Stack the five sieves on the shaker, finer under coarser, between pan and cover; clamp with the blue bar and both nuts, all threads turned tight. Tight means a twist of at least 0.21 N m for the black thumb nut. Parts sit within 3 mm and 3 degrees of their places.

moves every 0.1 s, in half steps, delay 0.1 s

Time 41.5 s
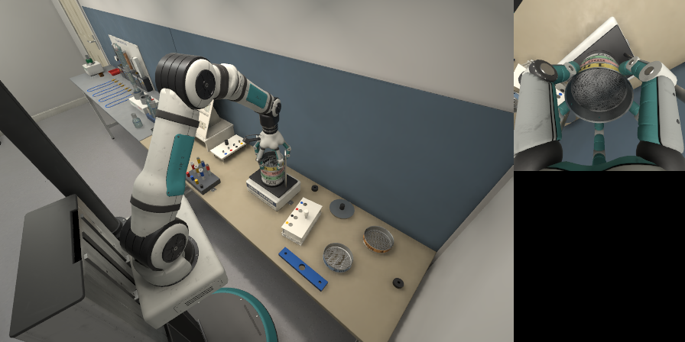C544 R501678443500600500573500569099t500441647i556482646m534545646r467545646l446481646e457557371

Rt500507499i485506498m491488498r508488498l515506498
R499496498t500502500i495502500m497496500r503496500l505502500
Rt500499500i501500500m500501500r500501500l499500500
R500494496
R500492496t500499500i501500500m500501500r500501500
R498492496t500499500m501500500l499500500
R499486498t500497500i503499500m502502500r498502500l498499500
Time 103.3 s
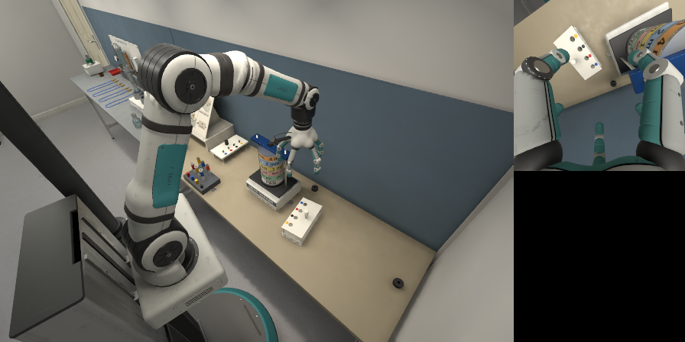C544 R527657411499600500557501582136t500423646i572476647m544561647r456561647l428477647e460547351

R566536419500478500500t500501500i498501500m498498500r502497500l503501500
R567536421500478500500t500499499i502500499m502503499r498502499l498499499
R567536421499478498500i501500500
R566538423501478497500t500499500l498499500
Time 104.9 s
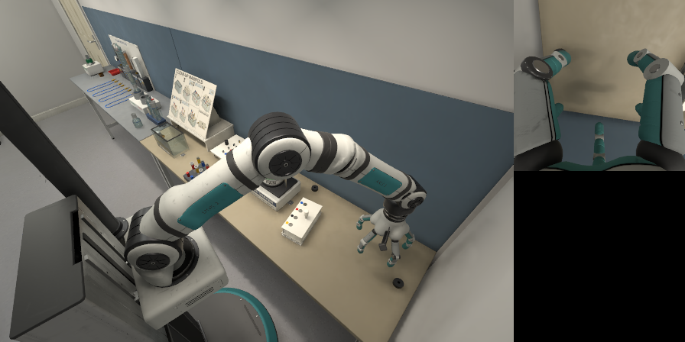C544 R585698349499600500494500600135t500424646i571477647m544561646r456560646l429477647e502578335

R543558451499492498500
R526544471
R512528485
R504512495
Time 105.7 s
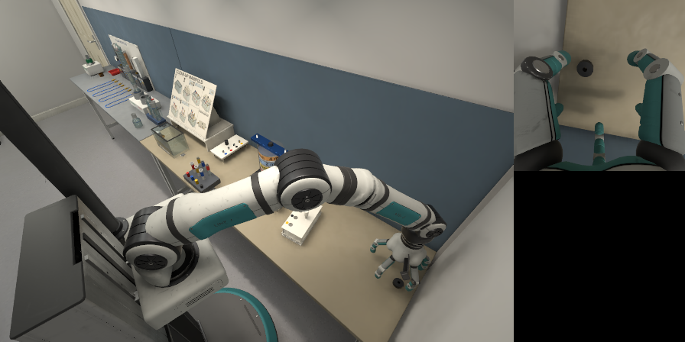C544 R596712338500600500487500599135t500424646i571477647m544561646r456560646l429477647e511594330

hold
hold
R496498502
R497498504
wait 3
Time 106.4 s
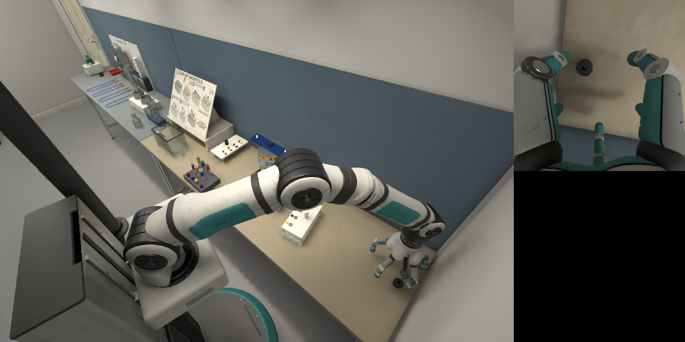C544 R596712338500600500487500599135t500424646i571477647m544561646r456560646l429477647e511594331

R499512503
R500528504
R501542506
R500546504
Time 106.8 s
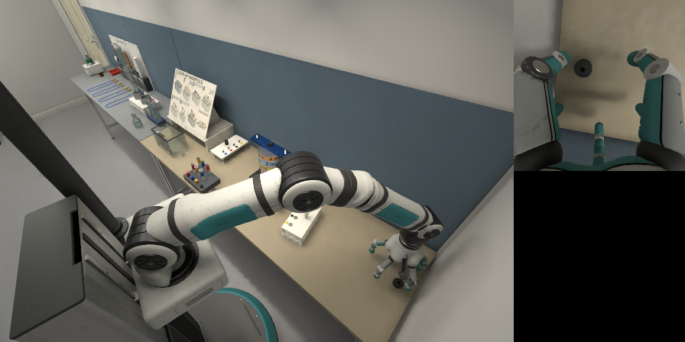C544 R596718339499600500487500599135t500424646i571477647m544561646r456560646l429477647e512598331

R499538503
R498526501
R498514501
hold
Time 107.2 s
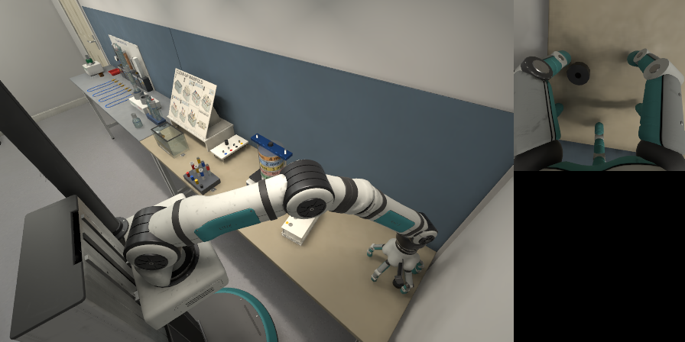C544 R596724340499600500487500599135t500424646i571477647m544561646r456560646l429477647e514602332

R497500499
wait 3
Rt500505500i497501500m498497500r503497500l503501500
Rt500508500i494502500m496494500r505494500l507502500
Rt500511500i491503500m494492500r506492500l510503500
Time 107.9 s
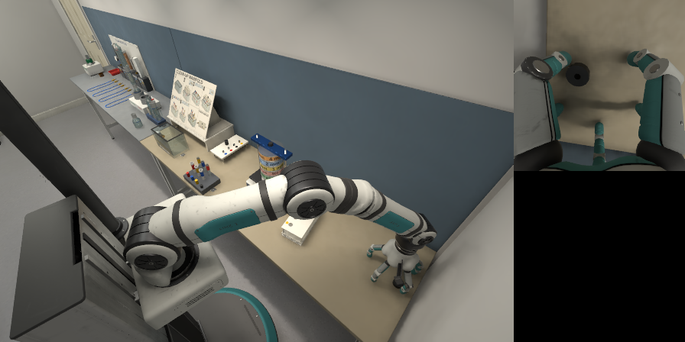C544 R596725340500600500487500599131t500427646i570477647m543560646r457559646l430477647e514603332

Rt500510500i490503500m493491500r507491500l511504500
Ri489503500m493490500r507490500l511504500
Rt500504500i489503500m493490500r507490500l511504500
Rt500504500i489504500m493490500r507490500l511504500
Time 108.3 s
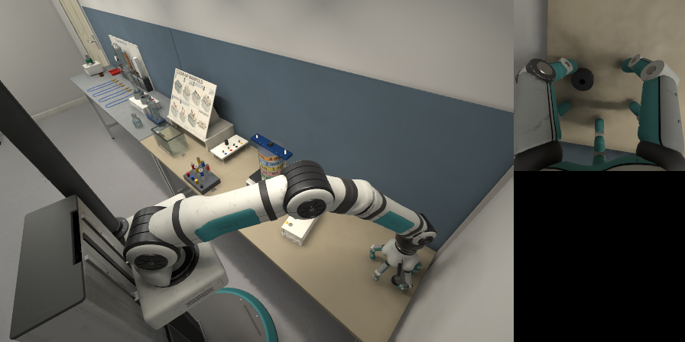C544 R596725340500600500487500599106t500438646i558481647m536549646r465548646l442481646e514603332

Rt500506500i489504500m493490500r507490500l512504500
Rt500507500i489504500m493490500r507490500l511504500
Rt500509500i488504500m493490500r507491500l511503500
Rt500510500i488504500m493490500r507491500l511503500
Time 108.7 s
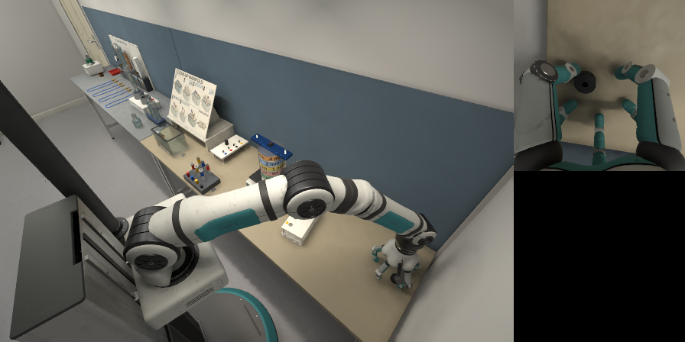C544 R596725340500600500487500599084t500444646i546485647m528538647r473537646l455486647e514603332

Rt500511500i488504500m493490500r507491500l511504500
Rt500511500i489504500m493490500r507491500l511504500
Rt500511500i489504500m493490500r507490500l511504500
Rt500511500i488504500m493490500r507490500l512504500
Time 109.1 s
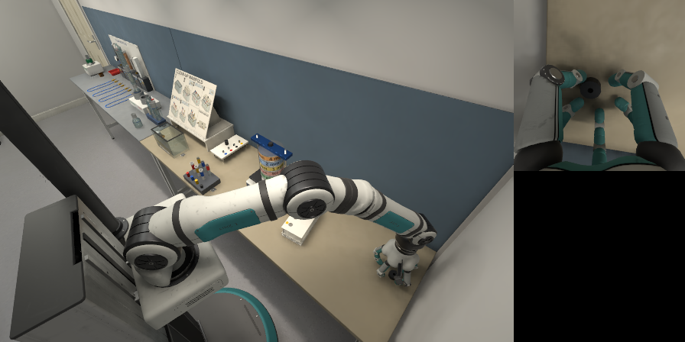C544 R596725340500600500487500599057t500457647i532490647m520527647r481527647l468490647e514603332

Rt500511500i488504500m493490500r507490500l512504500
Rt500512500i488503500m493491500r506491500l511503500
Rt500512500i494502499m496496500r503495500l506502500
Rt500501499m499499499r501498499l503500498
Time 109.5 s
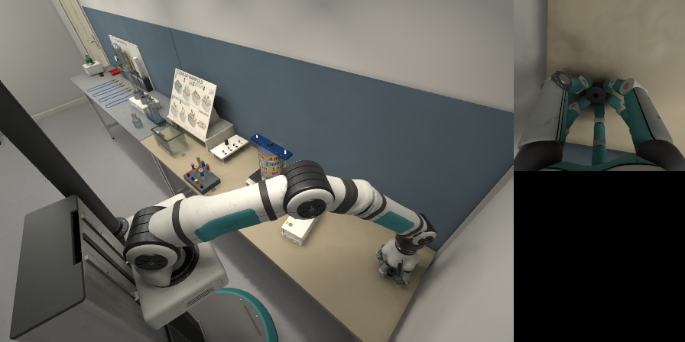C544 R596725340500600500487500599032t500469647i522494648m512516647r488516647l478494648e514603332

Rt500504497i489501494m496495496r504495496l511501494
Rt500507495i482502490m492489492r508490492l518502490
Rt500511495i479503488m490487491r509487491l521503489
Rm493490492r508489492
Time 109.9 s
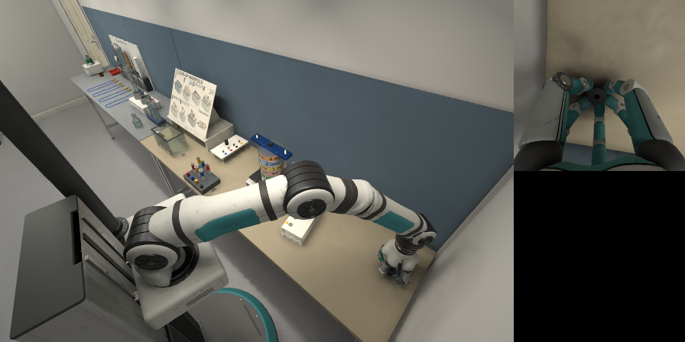C544 R596725340500600500487500599024t500472646i521496647m509512644r491512644l479495647e514603332

Rm494491494r507491494
Ri481502490l519503490
hold
Ri480501490l520502490
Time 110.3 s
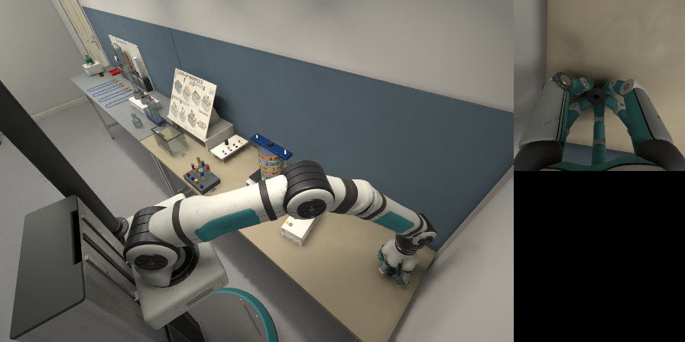C544 R596725340500600500487500599023t500472646i520495647m508512644r491512644l479495646e514603332

R499490498
R499478498
R494458505500498500500
R486436512500496500500
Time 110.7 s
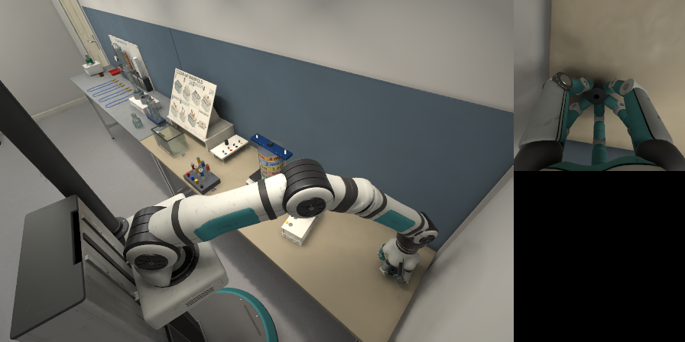C544 R596721340500600500487500599023t500471646i520495647m509512644r491512644l479495646e513599332

R473420523500490500500
R464412534500480500500i479501489r506492494l520501489
R458412541500470500500
R455418543500462500500
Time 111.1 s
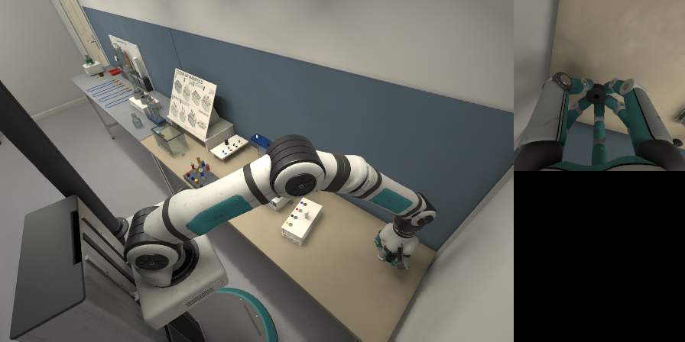C544 R591705346500600500476500597023t500471646i520495647m509512644r491512644l479495646e508587333

R455424543500456500500t500511495i479500489m494493495r506492495
R453426544501454502500
R453428544501454502500
R452430547500454500500
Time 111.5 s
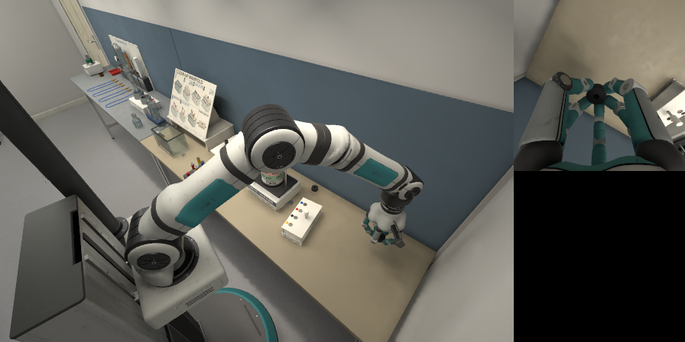C544 R580687356500600500443500582023t500471646i520495647m509512644r491512644l479495646e495569338

R450432548500454500500
R449432549499454503500
R449436549499454503500
R447438550501454502500m494494496r506493495l521500490
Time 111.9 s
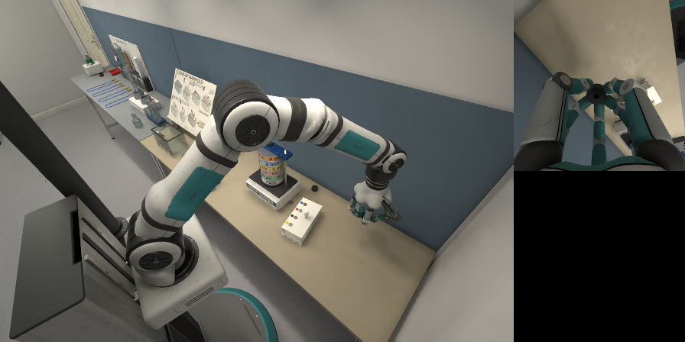C544 R570675366500600499421500561023t500471646i520495647m509512644r491512644l479495646e487561340

R445438551500454500500
R446440552500454500500t500512494i478499488l521500489
R444444553501454502500
R442446554501454502500
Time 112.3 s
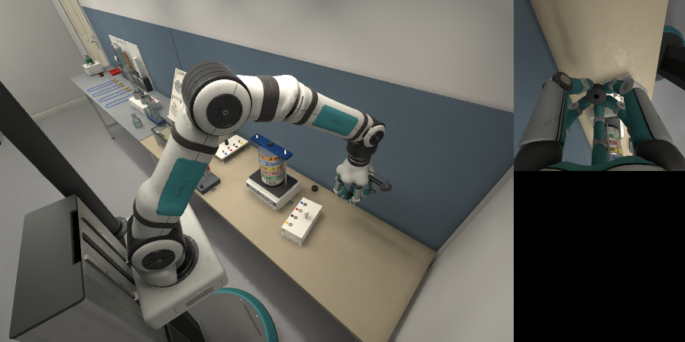C544 R559662377501600499405501530023t500472646i520495647m508512644r491512644l479494647e476553342

R441450555501454502500
R441454557500454500500
R440458558500454500500
R438460559501454502500
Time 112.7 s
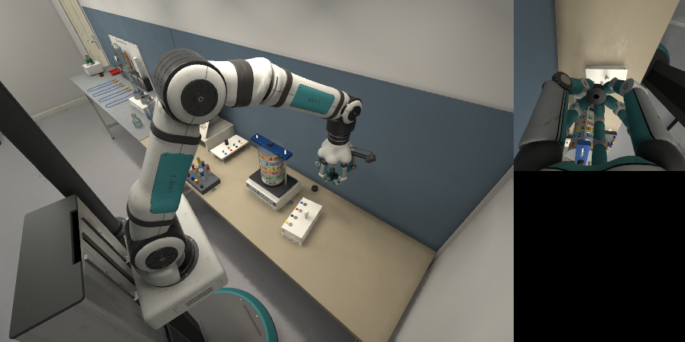C544 R546652390501600499400501496023t500472645i520494647m508512644r491512644l479494646e466548344

R436466560501454502500
R435470562501454502500m495494496r505493496l521500489
R433474563501454502500
R433478563501454502500
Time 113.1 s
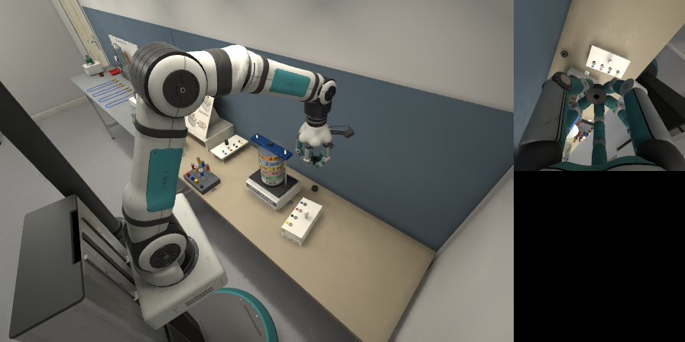C544 R532645404500600499407500462023t500472645i520494647m508512644r491512644l479494646e458545345

R433480566502460499500
R427482569502470499500
R428488566501476502500
R436494560501480502500
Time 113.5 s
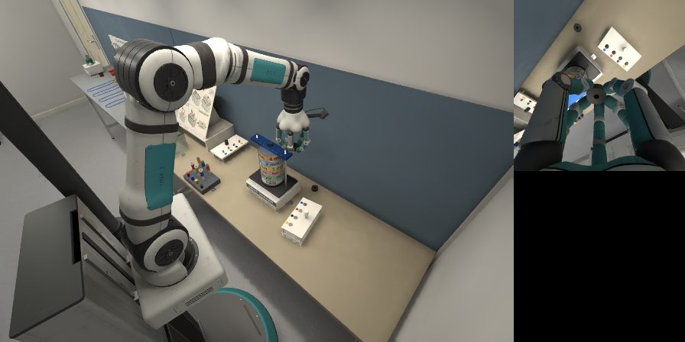C544 R515641420500600500422500437023t500472645i520494647m508512644r491512644l479494646e451544349

R453500544501488502500i478498488l522499488
R473506523
R490510507
R496506500
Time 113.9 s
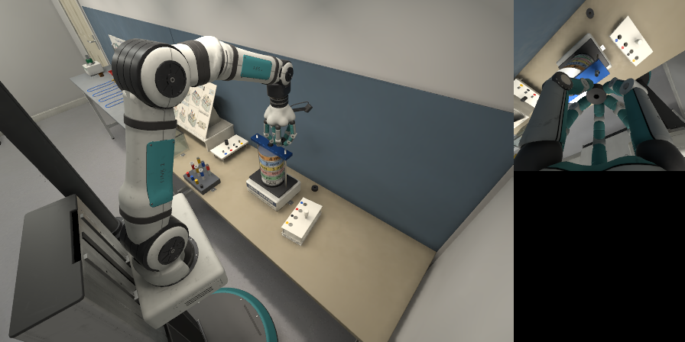C544 R509642427500600499426500433023t500471645i520494647m509512644r491512644l479494646e450544351

hold
hold
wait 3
R500498496
R502498495i478499488m496495497r504494496l522498489
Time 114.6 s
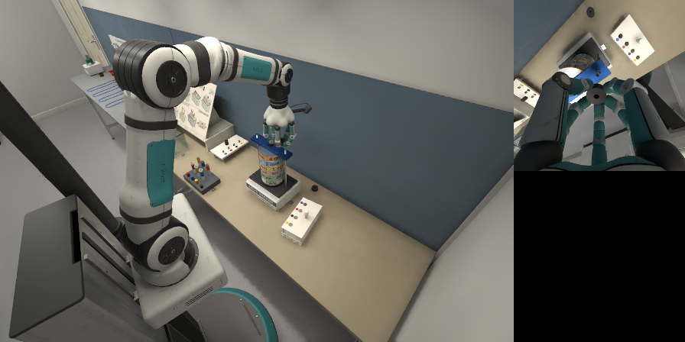C544 R509643427500600500426500433023t500471645i520494647m509512644r491512644l479494646e450544352

hold
R500498496
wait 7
R505502497
R513506498
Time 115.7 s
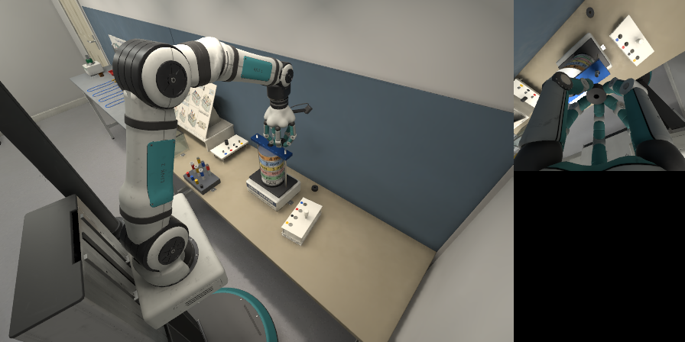C544 R509643427500600500426500433023t500471645i520494647m509512644r491512644l480494646e451544352

R518514500500502500500
R518520500
R511522499500502500500
R503518496
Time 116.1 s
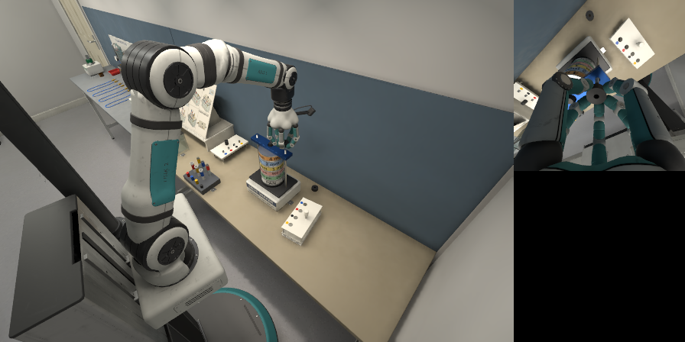C544 R512646427500600500425499434023t500471645i520494647m509512644r491512644l480494646e453546354

R498518496
R498518496
R498516496
R501512497
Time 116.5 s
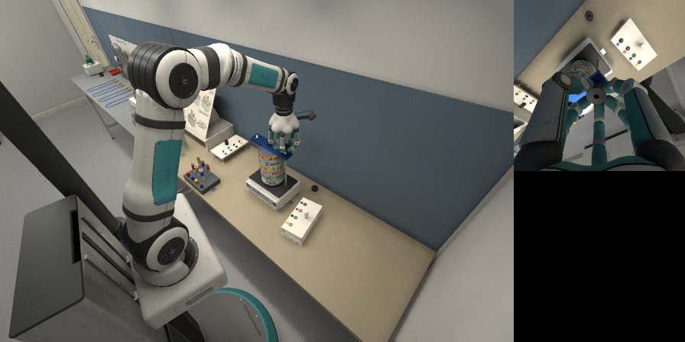C544 R513651427500600500425499434023t500471645i520494647m509512644r491512644l480494646e454547355

hold
hold
R501498497
hold
hold
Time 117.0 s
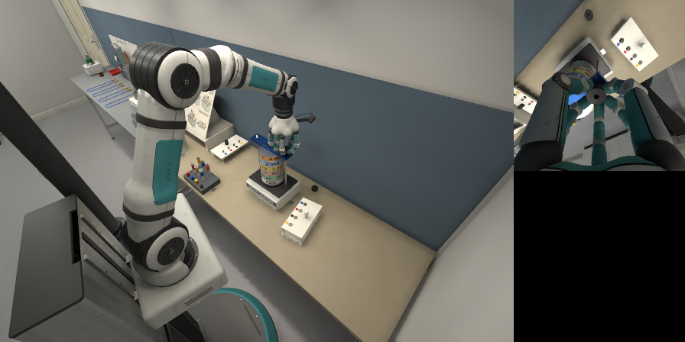C544 R512653427500600500425499434023t500472645i520494646m509512644r491512644l479494647e455547355

hold
R501498497502504499500
R501498497502512499500
R499498498500526500500
R500498500500556500500
R499498503500586500500
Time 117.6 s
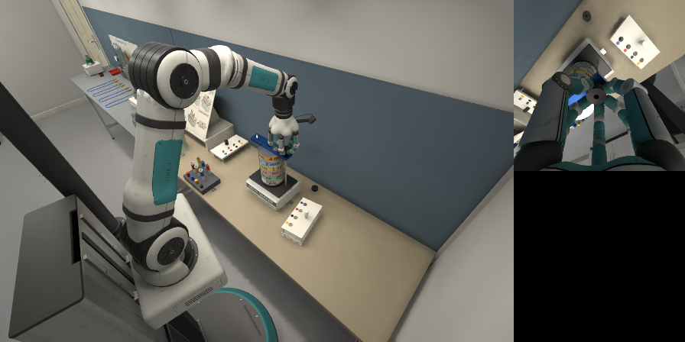C544 R512653427500600500419500441023t500472645i520494646m509512644r491512644l479494647e455547355

R499498503499602498500
R500498504499608498500t500511495m497494496l523499487
R502498504502608499500
R504498503502608499500
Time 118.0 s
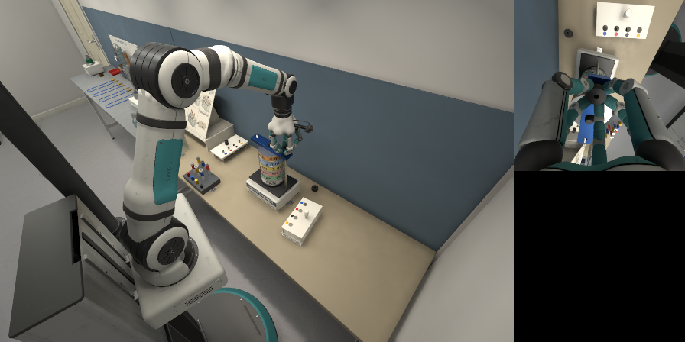C544 R512653429500600499400500507023t500472645i520494647m509512644r491512644l479494647e455547356

R504498503500608500500
R505498502500610500500
R505498502500610500500
R506498499500608500500
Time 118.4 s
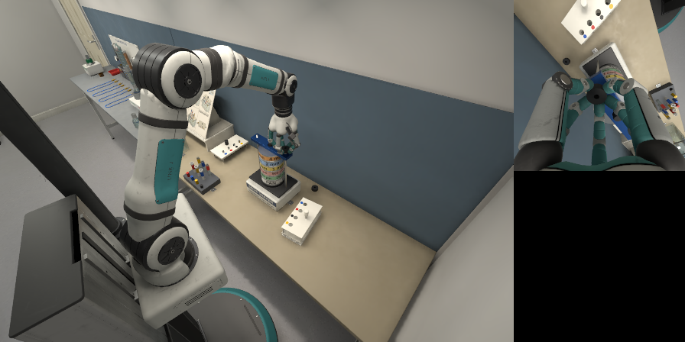C544 R513653430500600500435500576023t500472645i521494647m509512644r491512644l480494646e455548357

R506498499500608500500
R507498496502608499500
R506498495502606499500
R506498495500606500500
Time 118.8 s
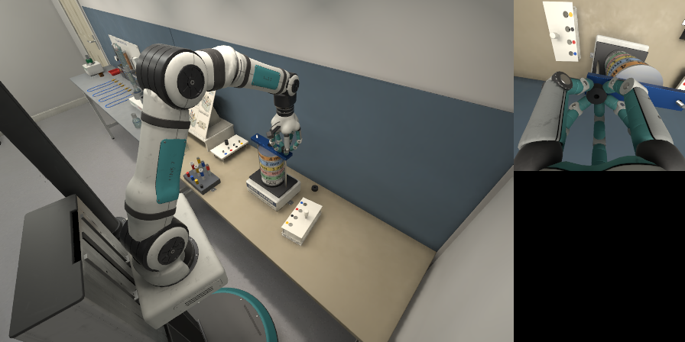C544 R514653431500600500510500600023t500471645i521494647m510512644r491512644l480494646e456548358

R505498493500608500500
R505498493499608498500
R503498492500608500500
R503498492500608500500t500511496m495496497r503493496l522498488
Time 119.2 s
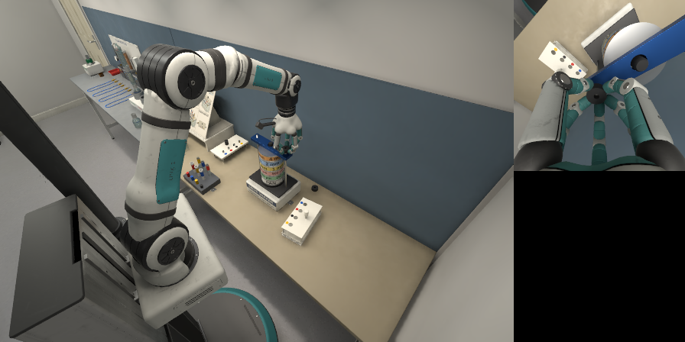C544 R516653430500600500584500555023t500471645i521494647m510511644r491512644l480494646e457549357

R500498491500608500500
R500498491499606498500
R498498492499608498500t500513494i478500488r503494496
R496498493502608499500t500512494
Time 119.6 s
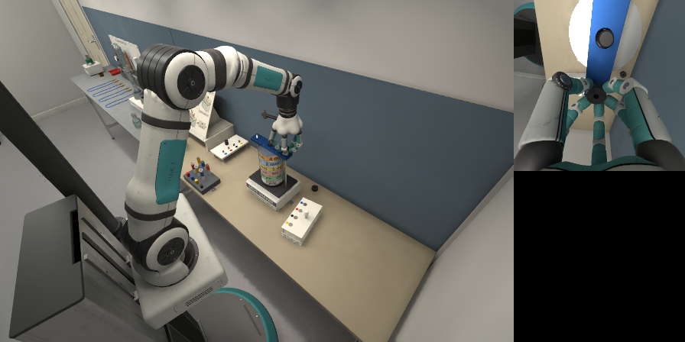C544 R516653428500600500599500488023t500471646i521494647m509512644r491511644l480494646e457548357

R496498493502608499500
R496498493500608500500t500511495
R495498494500608500500
R494498496500608500500
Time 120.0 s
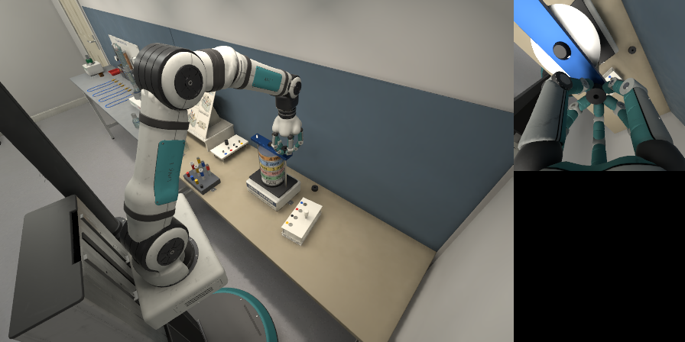C544 R515653427500600500561500421023t500471645i520494646m508512644r491512644l479494646e456548356

R494498496499608498500
R495498498499606498500t500512495m497495497
R493498499502604499500
R496498500502584499500
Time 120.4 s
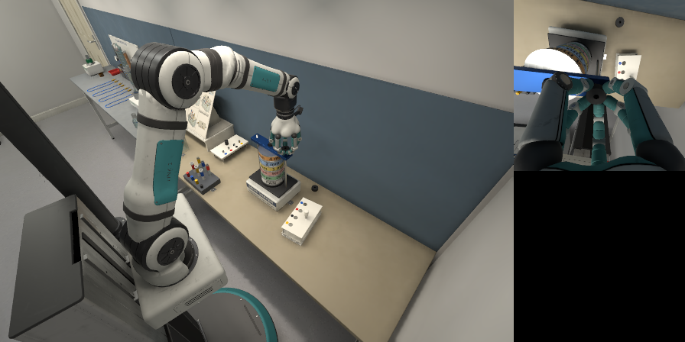C544 R514653427500600499486499401023t500471645i520494646m508512644r490512644l479494646e455547355

R499496498500544500500
hold
hold
Rt500509496i483502492m497496498r503495497l518502491
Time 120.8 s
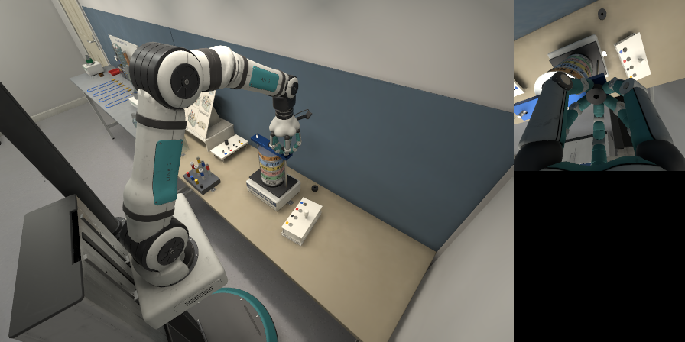C544 R513653427500600500450500414023t500471645i520494646m509512644r490512644l479494646e455547355

R502498499t500504499i493500497m499499499r501498499l507500497
R505496504500496500500t500499500i500499500m500501500r500501500l500499500
R507494510500494500500i500499500l500499500
R506496508502488499500t500498500i501498500m501500500r500500499l500498500
R505496504502476499500m501498499r500498499l500499500
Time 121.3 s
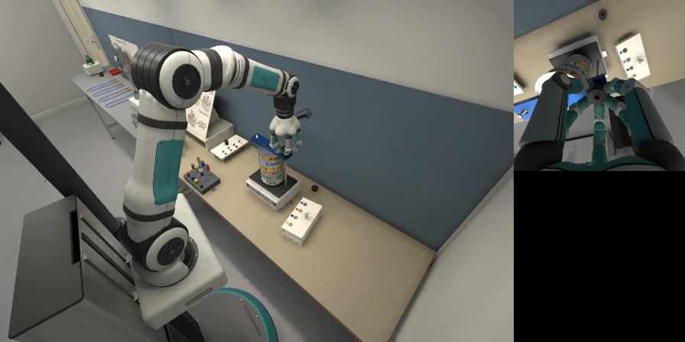C544 R513653428499600499451499413028t500471645i522495647m509515645r489515645l477494647e455548356

R504498503502442499500t500497500i502498499m502498498r499498498l498498499
R503498501500410500500t500493500i508497499m506503499r495504499l492496499
R502498499500394500500t500490501i513495500m513510500r490512500l488495500
R500498500500390500500m514514500r489515500
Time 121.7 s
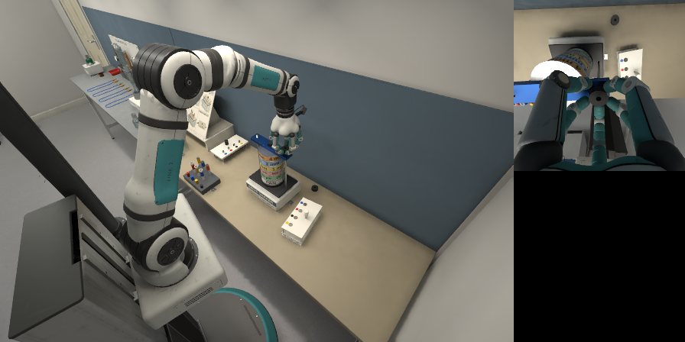C544 R514653428500600499488499401035t500467646i524493646m511518645r486517645l476493646e456548356

R499498498502390499500t500496501i507497501m508511501r493511501
R498496496503392501500t500500501m502505501r498505501
R499496494501392502500t500502500
R500498496500392500500t500503500r501499501
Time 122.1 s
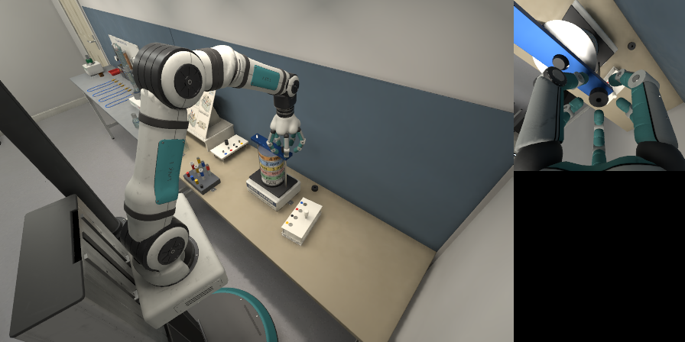C544 R514652429500600500571500429061t500460647i535489647m522530646r477531646l465489647e455548356

R499500498500392500500
R499498498500392500500
R498498496500394500500
R498498496500394500500
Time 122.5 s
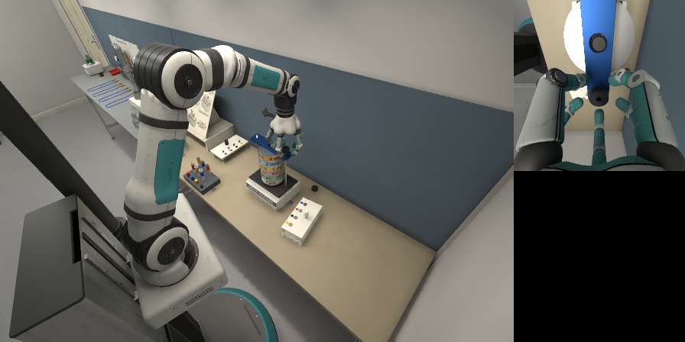C544 R514653429500600500600500492058t500463647i535489647m522530646r478530647l465489647e456548356

R498498496500392500500
R501498497500392500500
R501498497500392500500
R501498497500392500500
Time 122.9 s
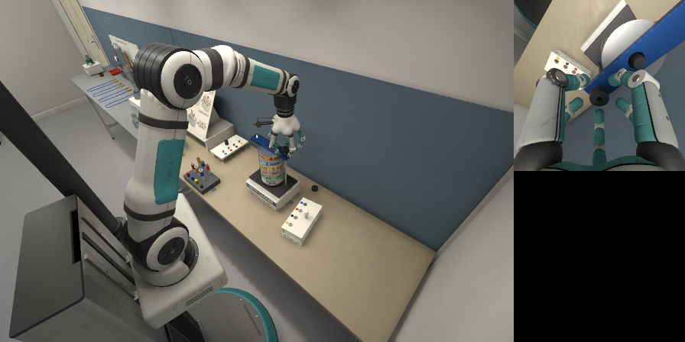C544 R514653429500600500576500566058t500463647i535489647m522530646r478530647l465489647e455548356

R498498496500394500500
R498498496500394500500
R498498496500392500500
R499498498500392500500
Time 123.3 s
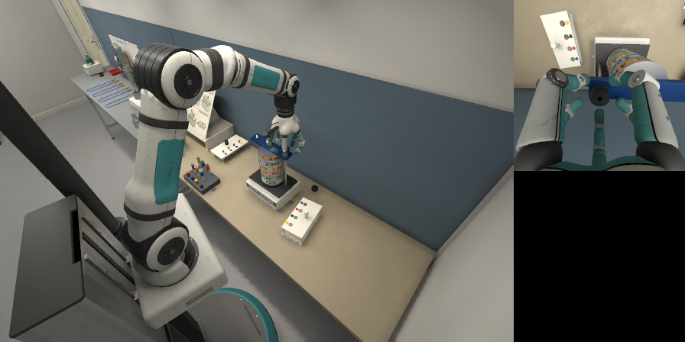C544 R514653429500600500506500600058t500463647i535489647m522530646r478530647l465489647e455548356

R499498498500392500500
R498498496500392500500
R500498496500394500500
R500498496500394500500
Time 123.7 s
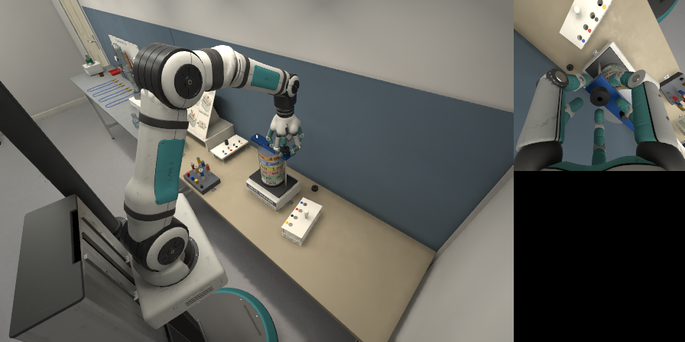C544 R514653429500600500426500567058t500463647i535489647m522530646r478530647l465489647e455548356

R501498497500392500500
R499498498500392500500
R498498496500392500500
R498496496500392500500
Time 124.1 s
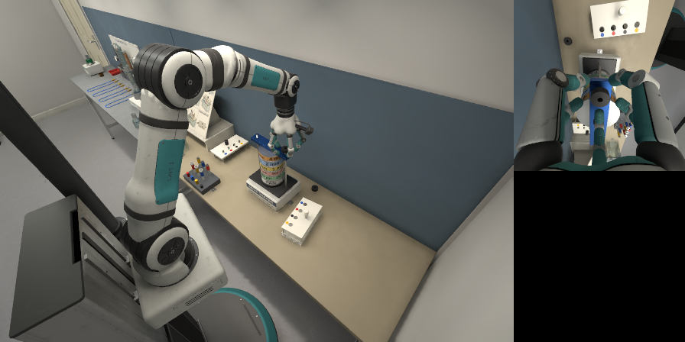C544 R514653429500600500400500503058t500463647i535489647m522530646r478530647l465489647e456548357

R498496496500394500500
R499498498501420502500
R501498497501462502500
hold
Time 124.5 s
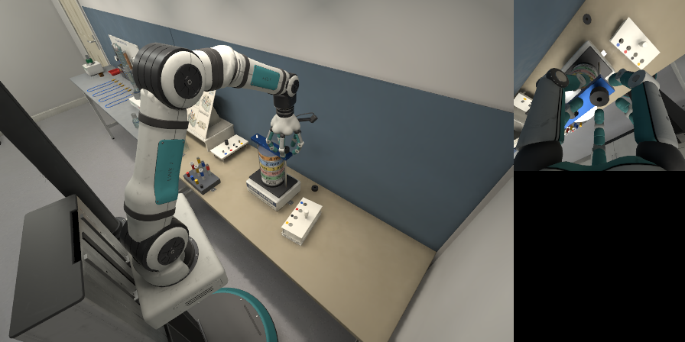C544 R514653429500600500425499434058t500463647i535489647m522530646r478530647l465489647e456548357

R498498496
Ri499500500r501499500l501500500
Rt500504500i496501500m498498501r503497500l504501500
R501498497500502500500t500508500i493503500m496495501r505494500l507503500
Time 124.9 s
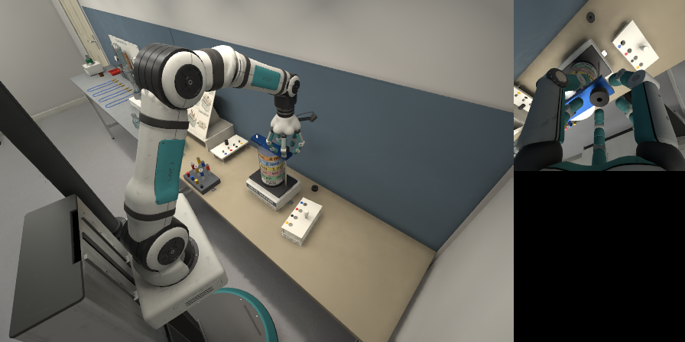C544 R514653429500600500425499433058t500463647i535489647m522530646r478529647l465489647e456548356

R500498496500508500500t500510500i490503500m494492500r506492500l510503500
R498498496500518500500t500511500i489504500m493491500r507490500l511504500
R498498496502544499500t500511500i488504500m493490500r507490500l512504500
R499498498501578497500i494502500m493491500r503495500l506502500
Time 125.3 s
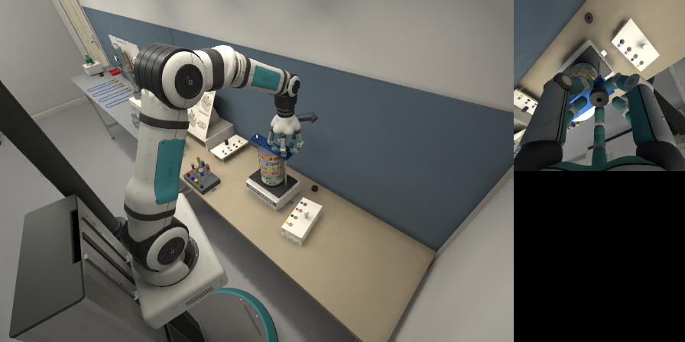C544 R514653429499600500421499438040t500473647i526491647m517523647r484522647l474491647e456548356

R501498497500600500500t500505499i494502499m497495499r503495499l506502499
R501498497500608500500t500502499i496501498l504501498
R501498497500608500500t500507497i489504495m494492495r506490495l510503495
R499498498500608500500t500511494i483506491m490486491r510484490l516505491
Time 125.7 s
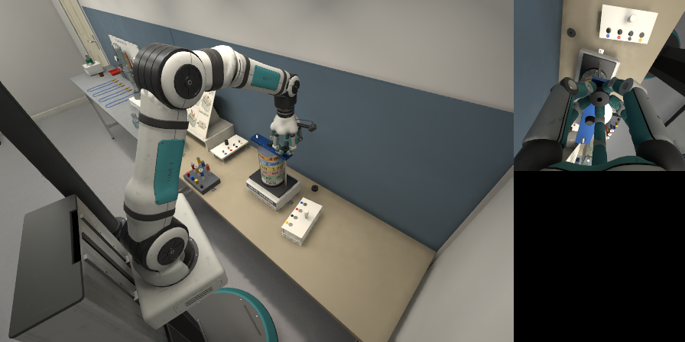C544 R514653429500600500400500501029t500479647i521493648m513518648r487519648l479494648e456548356

R499498498500608500500t500514493i479507488m487483489r512481488l520506489
R499498498500608500500
R499496498500608500500m488485489r510482489l518505490
R501496497500608500500
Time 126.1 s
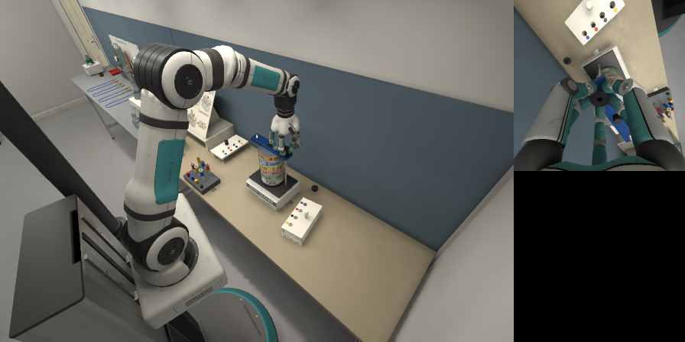C544 R514653429500600500431500572026t500480647i520493647m513517647r489518647l481494647e456548357

R501496497500608500500t500513493l518506490
R501496497501608497500
R501496497501608497500
R501496497500608500500
